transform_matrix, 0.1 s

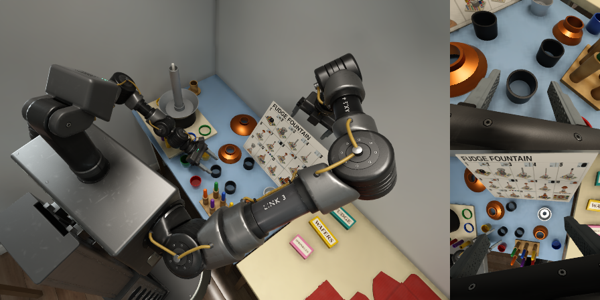R 604 -299 1221, 17 16 -97, -3 -98 -17, 110. L 471 3 814, 21 -78 -59, -97 -26 0, 71. Base. Camera -6 -375 1867, 46 30 -83, 60 -80 4
right matrix: 0.985 -0.027 0.170 0.604 -0.056 -0.985 0.164 -0.299 0.163 -0.171 -0.972 1.221; gripper: 0.110
left matrix: 0.149 -0.966 0.211 0.471 -0.568 -0.259 -0.781 0.003 0.809 -0.003 -0.588 0.814; gripper: 0.071
base: 0.000 0.000 0.000

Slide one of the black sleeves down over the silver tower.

right matrix: 0.985 -0.027 0.170 0.605 -0.056 -0.985 0.164 -0.299 0.163 -0.171 -0.972 1.221
left matrix: 0.150 -0.966 0.212 0.474 -0.570 -0.260 -0.780 -0.006 0.808 -0.004 -0.589 0.790
